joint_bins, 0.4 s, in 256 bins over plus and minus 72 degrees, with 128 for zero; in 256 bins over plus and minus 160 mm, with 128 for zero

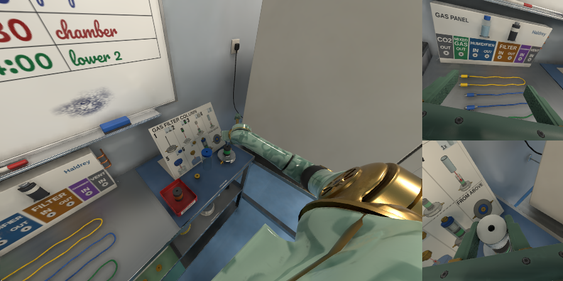R joints 16 47 -11 98 32 -71 -112, 551 -497 182, 70 -36 -61, -46 -89 0, 41. L joints -15 103 -48 130 94 66 128, 359 409 211, 94 -12 -31, -12 -99 0, 110. Torso joints 391. Base. Head -37 40. Camera 116 -51 658, 61 -46 -64, -60 -80 0

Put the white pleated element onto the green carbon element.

127 127 126 125 124 133 128 85 128 128 128 128 128 128 128 255 128 128 128 128 128 128
